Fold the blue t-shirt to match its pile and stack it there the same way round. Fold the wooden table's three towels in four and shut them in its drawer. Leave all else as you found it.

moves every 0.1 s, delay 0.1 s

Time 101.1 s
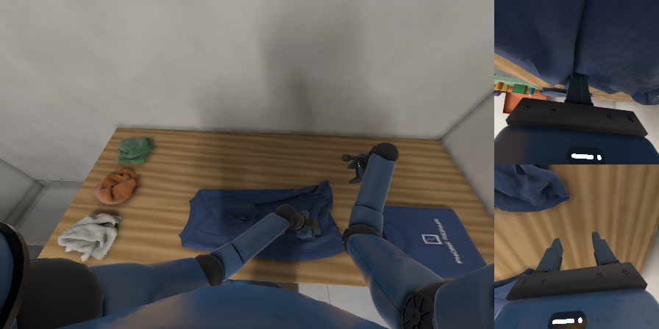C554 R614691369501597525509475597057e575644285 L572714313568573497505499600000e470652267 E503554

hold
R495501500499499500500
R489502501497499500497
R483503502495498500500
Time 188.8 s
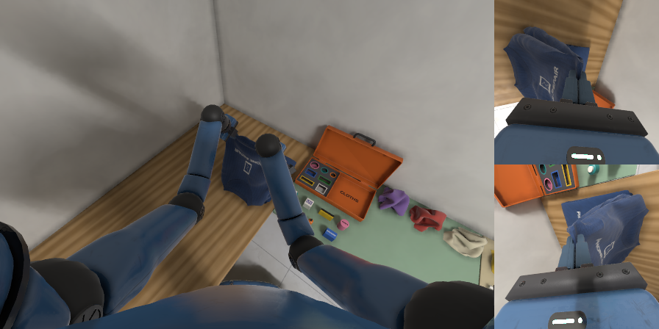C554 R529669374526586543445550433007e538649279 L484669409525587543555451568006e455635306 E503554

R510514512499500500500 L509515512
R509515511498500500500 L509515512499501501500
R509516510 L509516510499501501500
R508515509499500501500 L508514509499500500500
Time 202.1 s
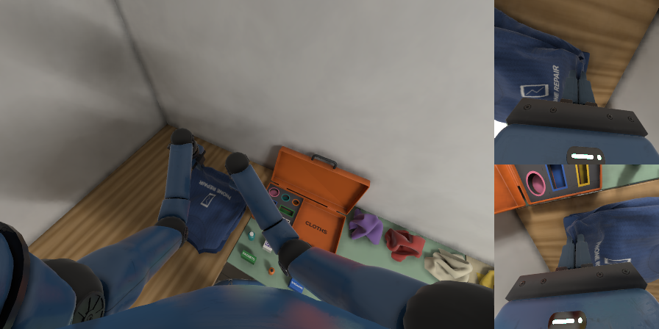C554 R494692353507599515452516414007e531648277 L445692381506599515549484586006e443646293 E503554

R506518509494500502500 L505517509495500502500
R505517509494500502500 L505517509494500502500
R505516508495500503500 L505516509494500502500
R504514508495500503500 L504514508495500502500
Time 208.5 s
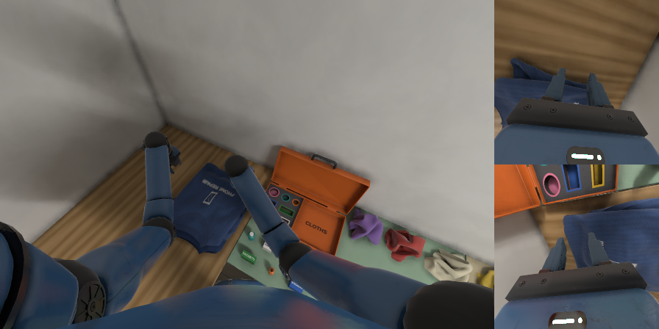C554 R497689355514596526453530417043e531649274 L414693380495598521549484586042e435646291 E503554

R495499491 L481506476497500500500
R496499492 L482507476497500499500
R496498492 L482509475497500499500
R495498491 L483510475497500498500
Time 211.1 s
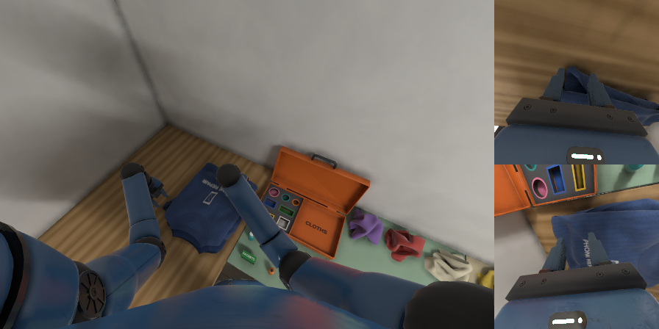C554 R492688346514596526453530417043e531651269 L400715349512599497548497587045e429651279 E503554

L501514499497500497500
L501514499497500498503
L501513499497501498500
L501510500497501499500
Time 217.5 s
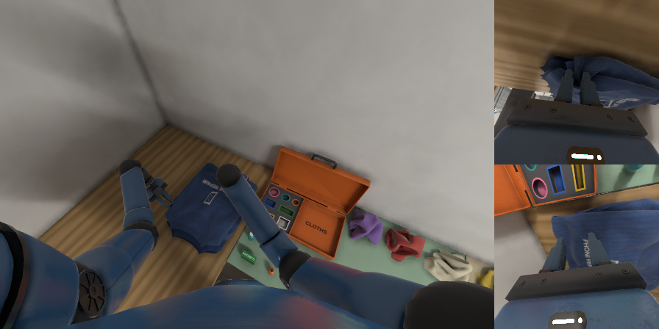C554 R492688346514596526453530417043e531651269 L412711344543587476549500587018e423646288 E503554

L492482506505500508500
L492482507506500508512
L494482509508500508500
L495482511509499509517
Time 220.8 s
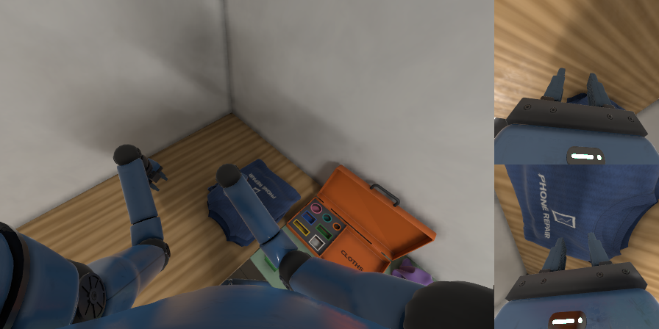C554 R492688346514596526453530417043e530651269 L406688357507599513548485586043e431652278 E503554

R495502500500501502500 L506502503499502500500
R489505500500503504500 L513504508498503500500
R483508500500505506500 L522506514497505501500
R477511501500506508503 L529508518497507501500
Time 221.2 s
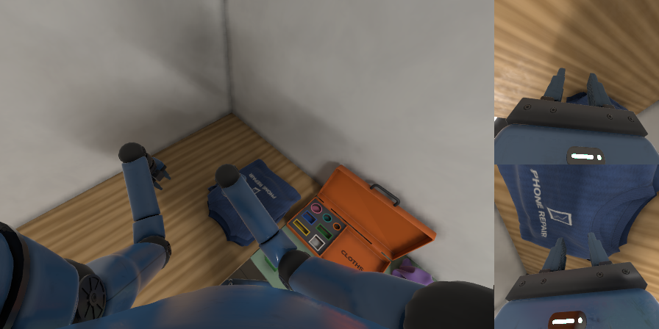C554 R489690347511596525450528418043e530651270 L410690360507599511551487585043e432651280 E503554

R475513501500507510500 L531509520497508501500
R474512501500507510504 L531509520496509501500
R474511501499507510500 L531509519496508500500
R474512501499507510500 L532509519496508500500
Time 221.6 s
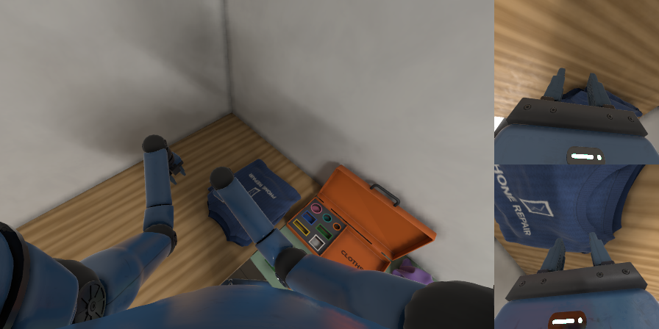C554 R478695347501597525438520424047e528650271 L424694368506600504562493578043e435648287 E503554

R475512500499506509500 L532509519496508500500
R475512500499506509503 L531508520497508500500
R475511501499507510500 L531508520497508500500
R476511501498507510500 L530508519496508500500
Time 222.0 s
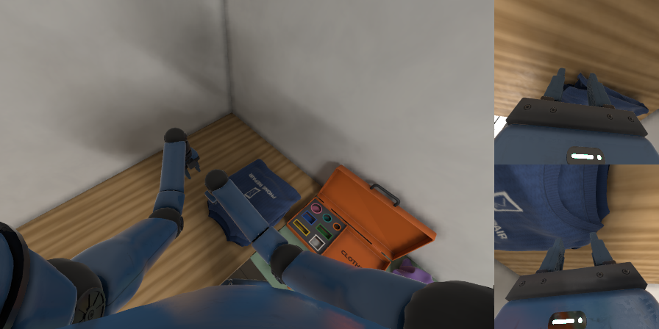C554 R466701347489597523428509431050e525648273 L438698377506600497571498570043e440643297 E503554

R481509500498505507500 L524507515497506499500
R486505500499503505500 L517504510499504499500
R493502500 L508501504500502500500
L502500501500501500500
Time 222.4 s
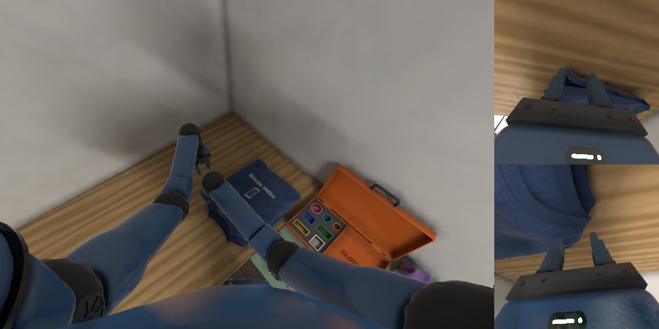C554 R459704348482596522423500436050e522647274 L447701382506600492577500564043e444636306 E503554

hold
hold
R497502502 L500499500
R493505505
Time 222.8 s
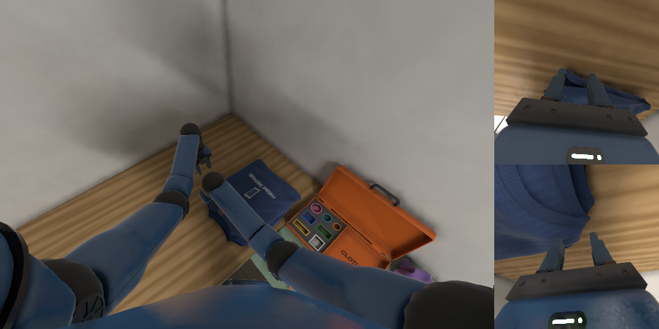C554 R458705348481596522423500436050e522646275 L447701383506600492577500564043e444636307 E503554

R490508507
R488510508500500500497
R490513507
R493514505
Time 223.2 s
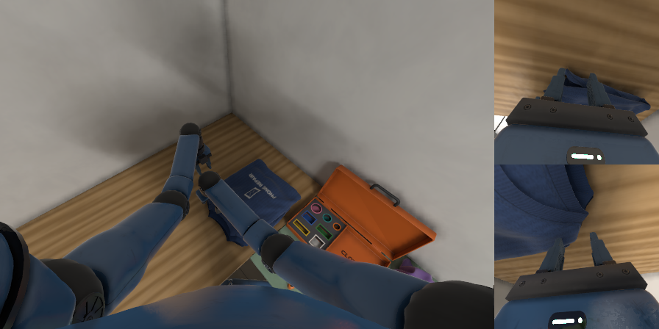C554 R454709351481596522423500436050e519643278 L448701382506600492577500564043e444636307 E503554

R495516503
R497517502
R499514501
R500510500
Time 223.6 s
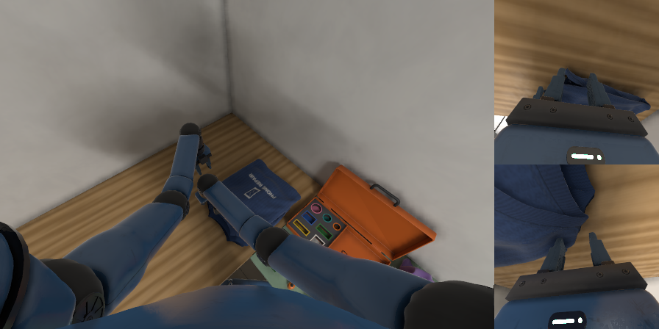C554 R452716352482596522423500436047e515640282 L448701382506600492577500564043e444636307 E503554

hold
hold
hold
hold
R501501501500500501494
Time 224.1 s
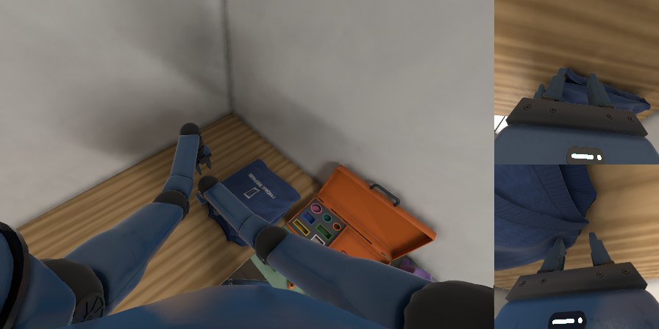C554 R452718352482596522423500436047e515639282 L448701382506600492577500564043e444636307 E503554

R502501502500500501487
R503500502
R502499502500500500480
R502500502
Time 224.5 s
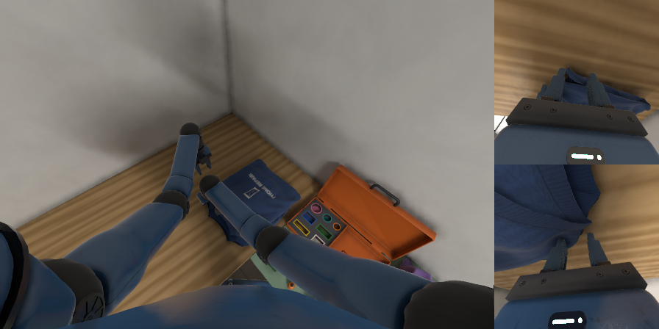C554 R453718353481596522423500436033e515640282 L448701382506600492577500564043e444636307 E503554

R502500502500500500494
R503500502
R503500502500500500493
R503500502
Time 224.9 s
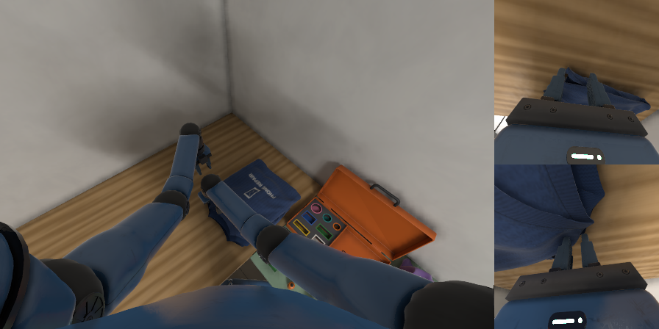C554 R454718354481596522423500436015e516640283 L448701382506600492577500564043e444636307 E503554

R502499502500500500495
R502499502
R503500502500500500495
R503500502
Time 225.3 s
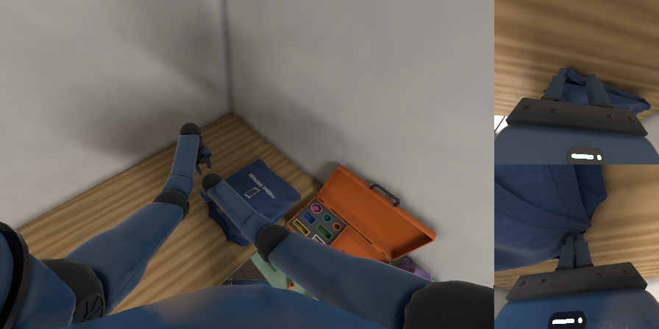C554 R455718355481596522423500436002e516640283 L448701383506600492577500564043e444636307 E503554

R502500501
R501500501
hold
hold
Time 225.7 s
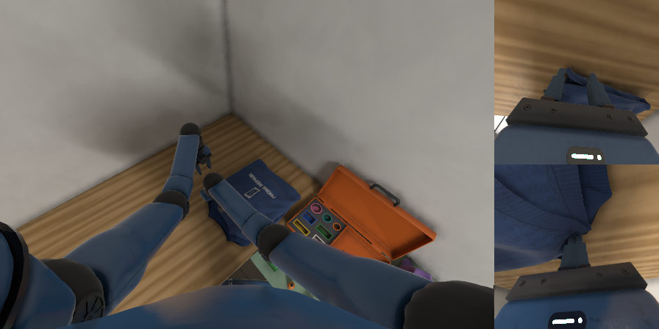C554 R456718356481596522423500436002e516640284 L448701382506600492577500564043e444636307 E503554

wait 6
R502495499501500500500
R503489499
R505483498501500501500
R506477497502500502500
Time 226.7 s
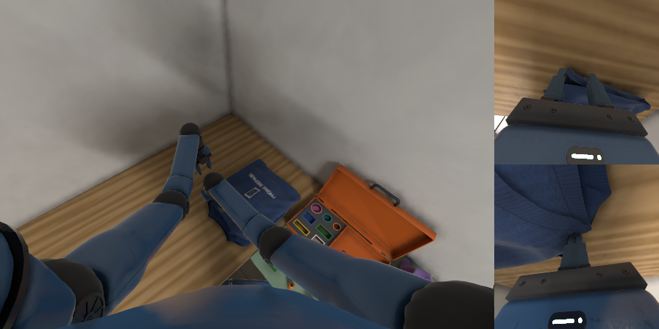C554 R457716355481595523423500436002e518641282 L448701382506600492577500564043e444636307 E503554

R507475496
R506476497501500501500
R505481498501500501500
R503487498
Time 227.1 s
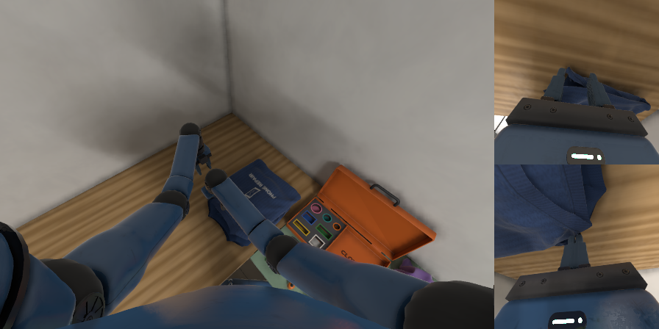C554 R459705354479594525423500436002e522645278 L447701383506600492577500564043e444636307 E503554

R502494499
hold
R500500500
hold
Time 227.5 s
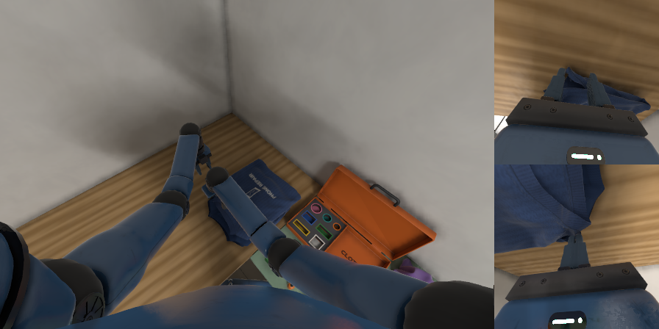C554 R460702354478594526423500436002e523646276 L448701382506600492577500564043e444636307 E503554

hold
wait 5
R503495498501500501500 L501499499499500499500
R506489496502500502500 L501498499
R511484494503500502500 L502497499497500498500
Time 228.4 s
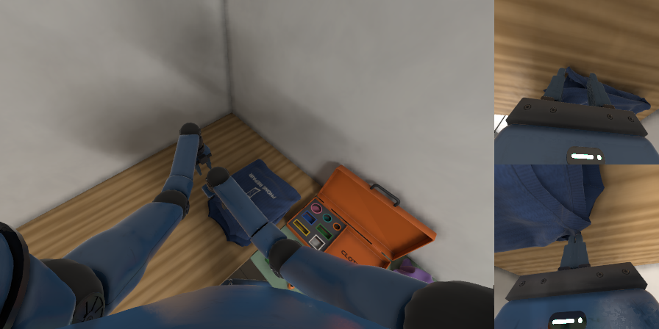C554 R461700353477594527423500436002e524647276 L448700382507599491577500564043e444635307 E503554

R515480492504500503500 L504496498496500497500
R517481490504500503500 L505496498495500496500
R518483490504500503500 L506496497495500495500
R519485490504500503500 L507496497494500495500
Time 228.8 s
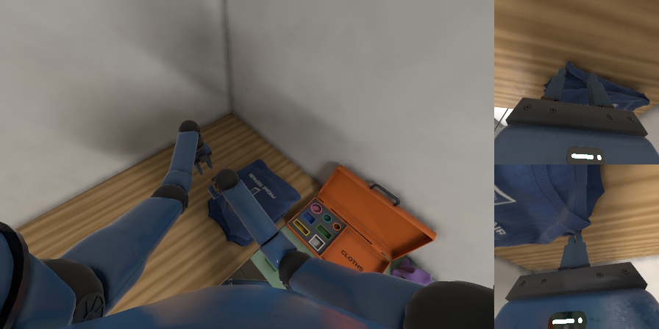C554 R467692350473591532423500436002e530651269 L449699382512598485577500564043e443633310 E503554

R520487489504500503500 L508497497494500495500
R521490488504500504500 L509496496493500494500
R522492488504500504500 L510496495492500493500
R518494491503500503500 L508496496494500495500
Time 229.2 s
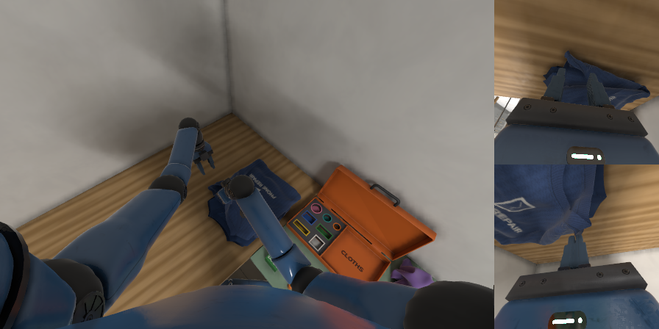C554 R477687344468587538423500436002e539655260 L453698380520595475577500564043e443628315 E503554

R512496493 L506497497496500497500
R506498496501500500500 L503499498498500498500
hold
hold
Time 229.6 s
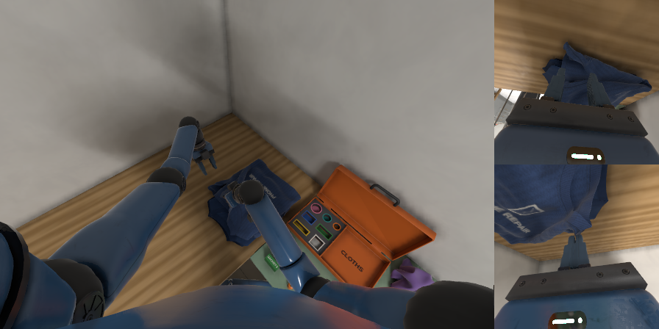C554 R481686342467585540423500436002e543657254 L455697379525592470577500564043e442623319 E503554

hold
hold
hold
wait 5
L500500500500496501500
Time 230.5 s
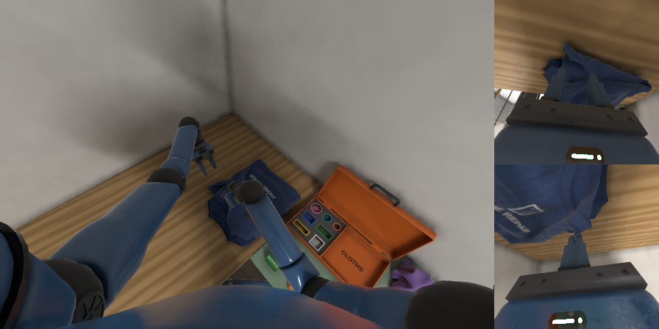C554 R481686342467585540423501436002e543657254 L455697379525592470577500564043e443624319 E503554

L500500499500492503500
L499501498501488505500
L499502497501486506500
L499502496501484506500
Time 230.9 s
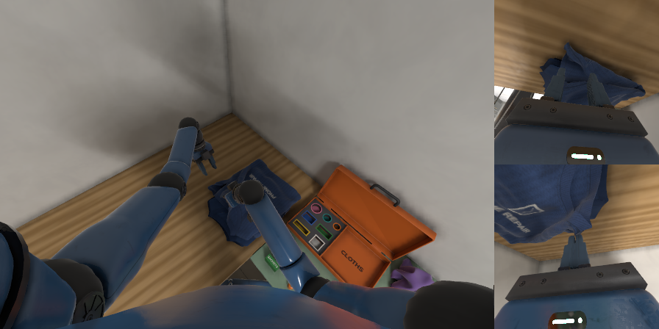C554 R481686342467585540423500436002e543657254 L455697379524593474569503572043e443627315 E503554

L499502496501483506500
L499503497501483506500
L499504497501484506500
L499505497502485505500
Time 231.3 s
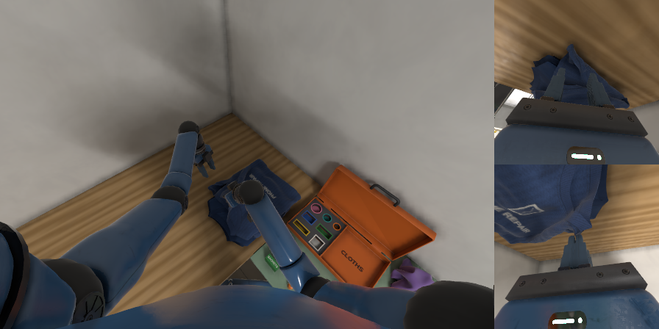C554 R481686342467585540423500436002e543657254 L454698377521596481549507587043e443634309 E503554

L499505497502486504500
L499505497501487504500
L499506497501487503500
L499507497502488503500
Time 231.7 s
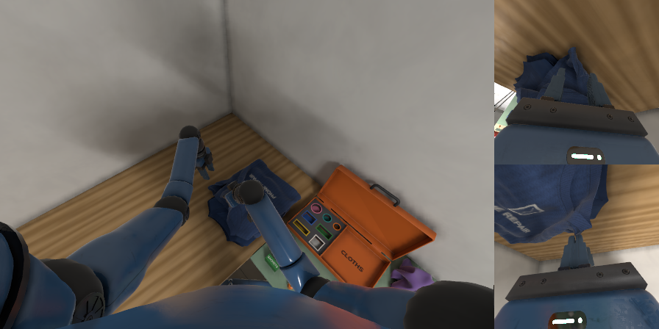C554 R481686342467585540423500436002e543657254 L454700376517598487528507596043e444639304 E503554

L499507497502489503500
L500508496501489502500
L500508497501490502500
L499508497501492502500
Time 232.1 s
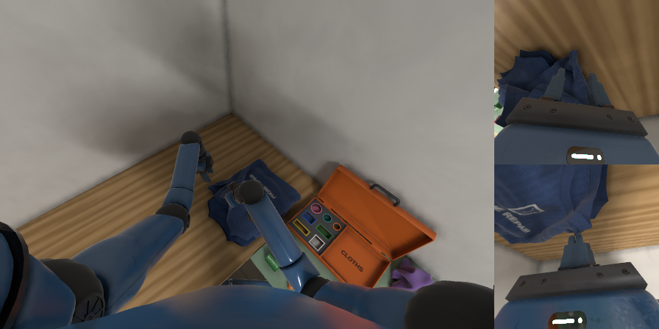C554 R481686342467585540423500436002e543657254 L454704375515599493510506599043e444642299 E503554

L499508497502493502500
L500509497502493502500
L500510496501494501500
L500510497500496501500
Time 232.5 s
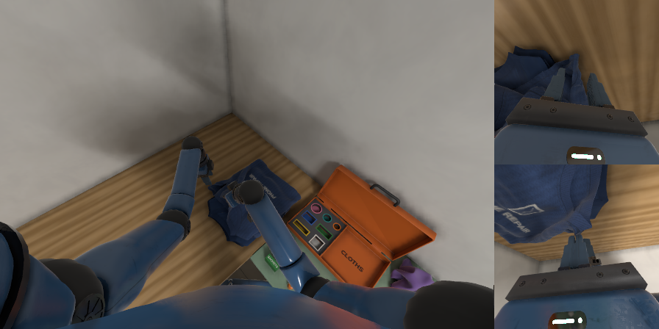C554 R481686342467585540423500436002e543657254 L453708373513599497498504600043e445644296 E503554

L500511497500496501500
L501515497501497501500
L500518497501497501500
L500519497
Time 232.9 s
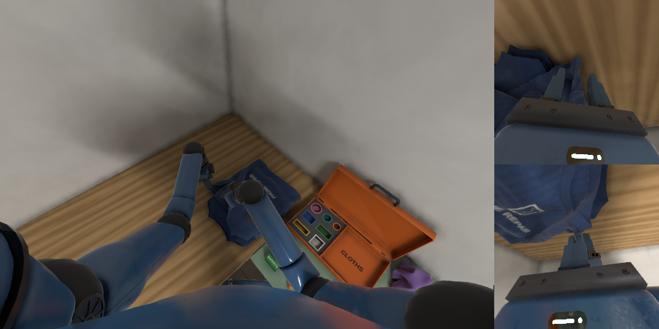C554 R481686342467585540423500436002e543657254 L453713372512599498491503600043e445645294 E503554

L500518497500498500500
L500515498
L500511499
hold
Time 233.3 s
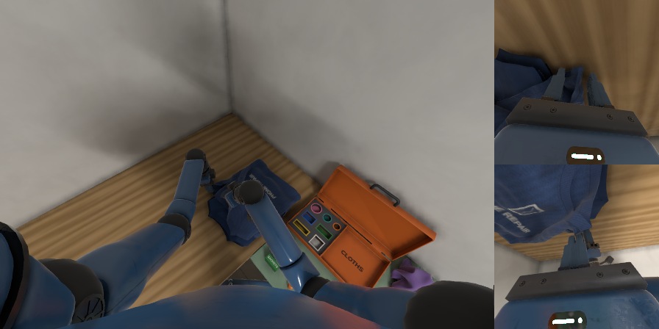C554 R481686342467585540423501436002e543657254 L453721371511599498489503599043e445645294 E503554

L500501499
hold
hold
L500499500501500500492
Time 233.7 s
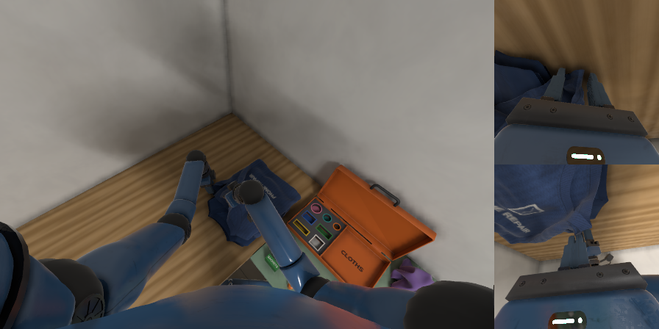C554 R481686342467585540423500436002e543657254 L453723371511599499489503599043e445645294 E503554

hold
L501500500
hold
hold
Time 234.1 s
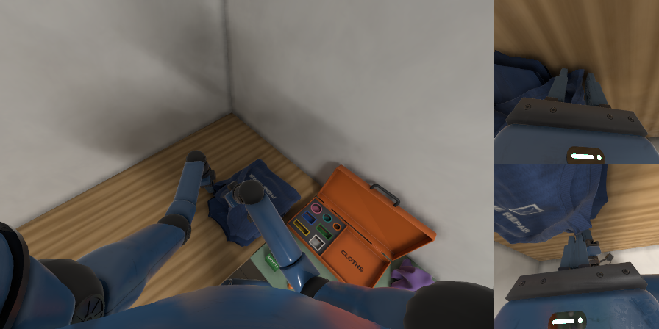C554 R481686342467585540423501436002e543657254 L454723371511599499489502599035e445646293 E503554

L500499500500500500493
hold
L500500499
L500500499500500500493
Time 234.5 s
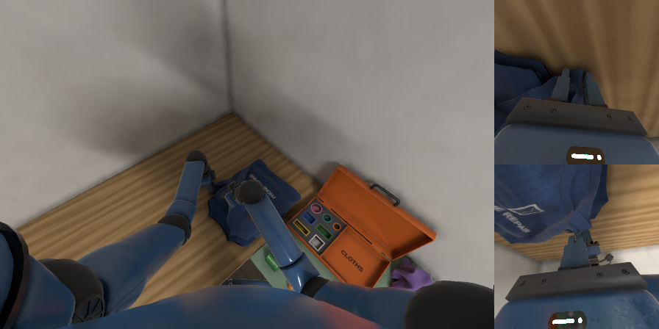C554 R481686342467585540423500436002e543657254 L454723371511599499489502599028e445646293 E503554

hold
L500500499
hold
hold
L500499500
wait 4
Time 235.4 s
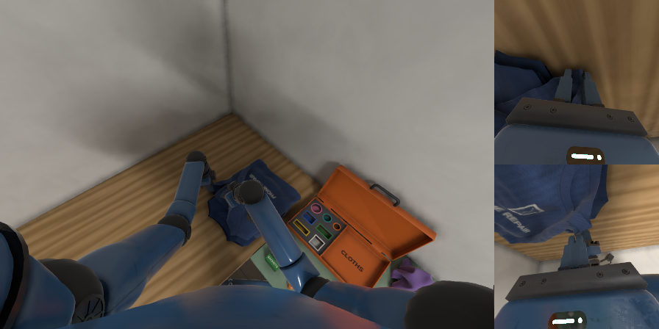C554 R481686342467585540423500436002e543657254 L454723371511599499489502599021e445646293 E503554

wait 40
L500500500500500500493
hold
L500500499
hold
hold
hold
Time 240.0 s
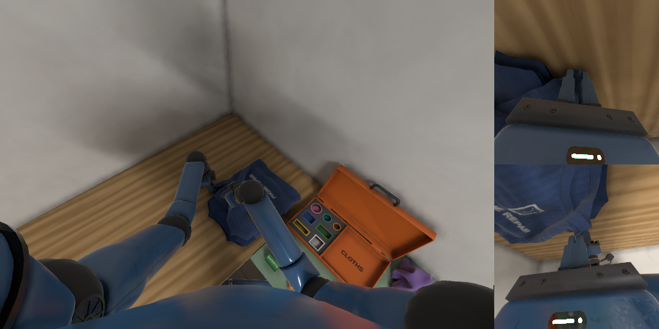C554 R481686342467585540423500436002e543657254 L454723370511599499489502599014e445646293 E503554

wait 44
L500499500500500500494
hold
hold
L500500499500500500504
hold
hold
L500500500500500500495
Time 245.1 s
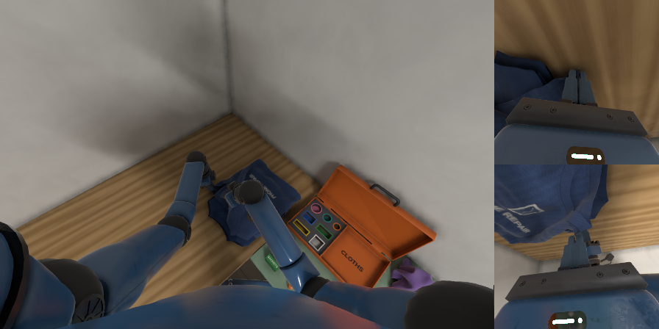C554 R481686342467585540423500436002e543657254 L454723370511599499489502599007e445646293 E503554

hold
L500499499
hold
hold
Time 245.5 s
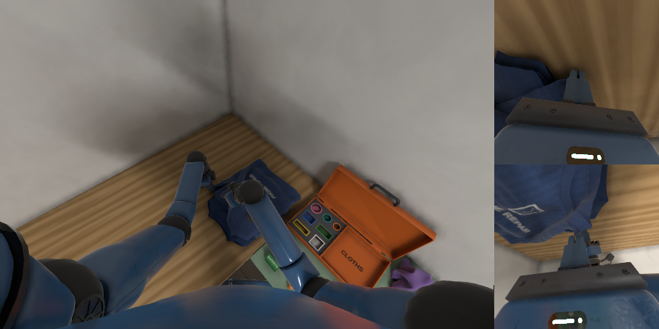C554 R481686342467585540423500436002e543657254 L454723370512599499489502599003e445646293 E503554

L500500500
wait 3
R501499500500500501500 L500494500
R502499500 L500487499499499498500
R503499499 L501481498498497496500
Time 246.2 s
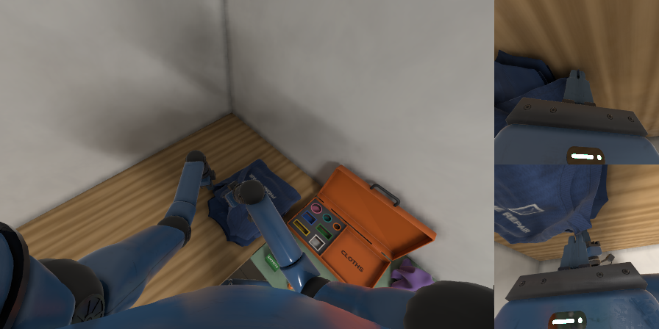C554 R481685342466585540423500436002e543657254 L454721370512599499488502599003e445646292 E503554

R504498499501500500500 L502478497497496495500
R505497499501500501500 L503477494496496493500
R505497499501500501500 L506477491496494490500
R505497499501500501500 L510480486495493488500
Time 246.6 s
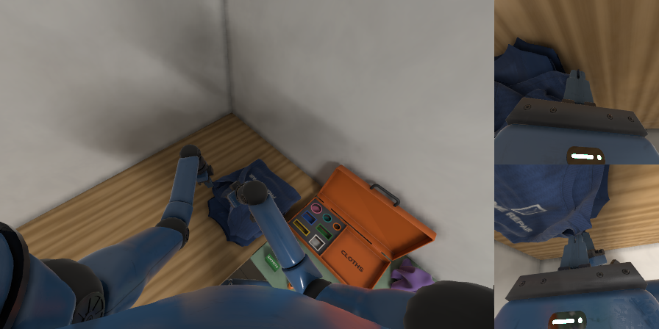C554 R483685342465584541423500436002e544657253 L455711368521598496483508598003e444647291 E503554

R505497500502500501500 L514485481494493487500
R505498500 L517493478494492487500
R504499499 L519499478494492489500
R503498499 L519503478493493491500
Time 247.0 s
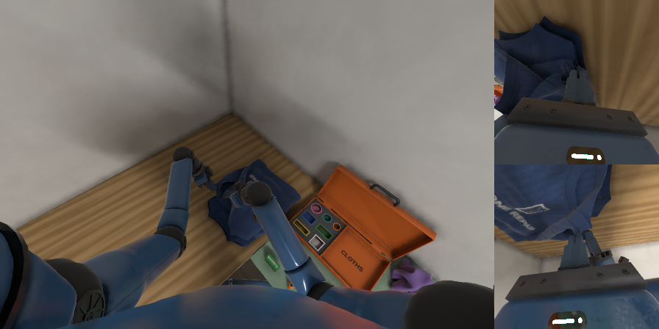C554 R485684342465583543423500436002e546657251 L461706360540591492474520594003e442650286 E503554

R502498500501500501500 L518505479494494492500
R502499500 L516510482495494494500
L513513485495495496500
L510512488496496498500
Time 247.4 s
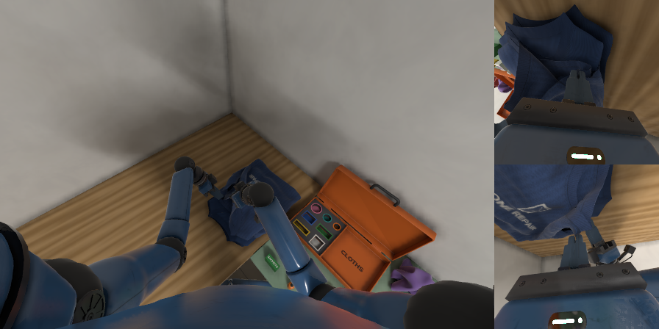C554 R486683342464582544423500436002e546658250 L469710351550586488468531589003e443652279 E503554

L507510492497497499500
L503506496499498500500
hold
hold
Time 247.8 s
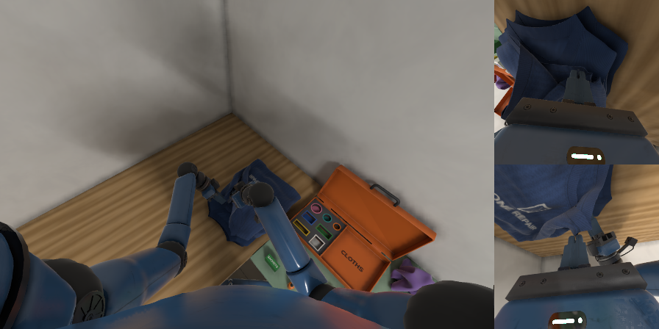C554 R486683342464582543423500436002e546658250 L471713348551585487465534587003e443653276 E503554

hold
L500500499500500500510
L502504496500500500505
L501507492500500500524
L491503487
L480497484500500500526
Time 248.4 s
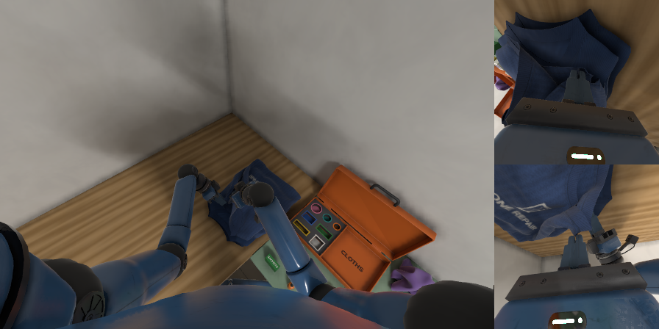C554 R486683342464583543423500436002e546658250 L471715347551585488465534587003e443654275 E503554

L474492485
L471487489501501500500
L469484496503503501500
L469482503505505502500
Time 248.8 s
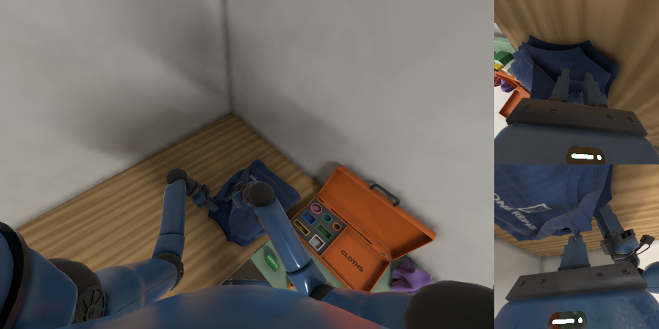C554 R486683342464582544423500436002e547658250 L461712341551585488465533588029e441656269 E503554

R501500500 L473481510506506502500
L478481515506507502500
L483481519507509502500
L486481523508510503500
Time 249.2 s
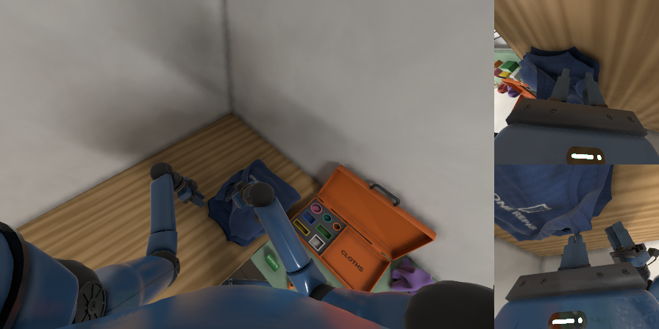C554 R486683342464582543423500436002e547658250 L449703344548587491472525593029e438655272 E503554

L490482525509511503500
L494484525508512503500
L497487522507510503500
L499490518506508503500
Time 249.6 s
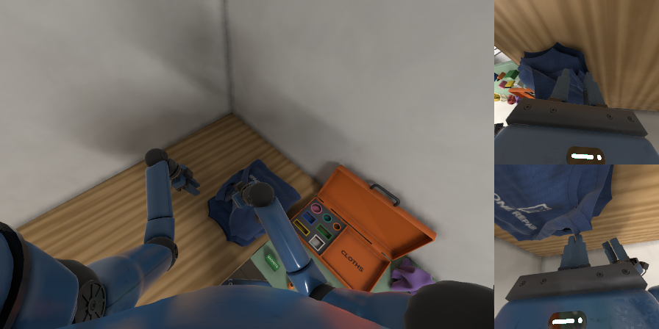C554 R487683342464582544423500436002e547658250 L444696355544590495488512599029e436652280 E503554

L500495510
hold
L500499500500500500500
hold
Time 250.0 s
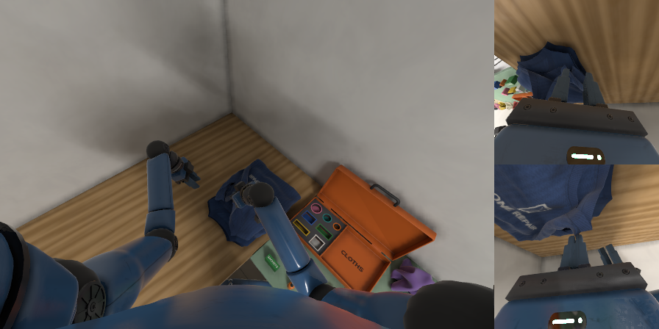C554 R486683342464583543423500436002e546658250 L444693360541591496495506600029e436650284 E503554

hold
hold
hold
L500500499
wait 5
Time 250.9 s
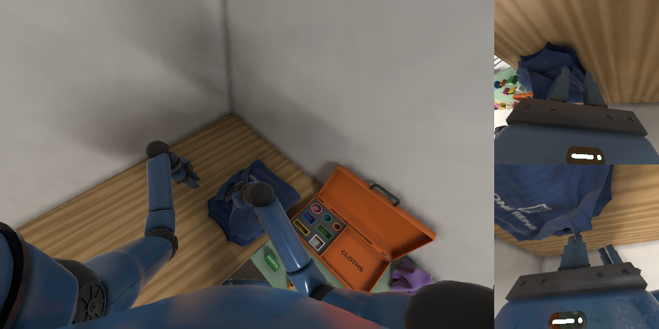C554 R487683342464582543423500436002e547658250 L444693360541591496495506600029e436650284 E503554

R495500501499500499500 L496500500500499501500
R489501502498500499500 L492500501500497502500
R483502504497500498500 L489500501500496503500
R480505506497500497500 L487500501499495504500
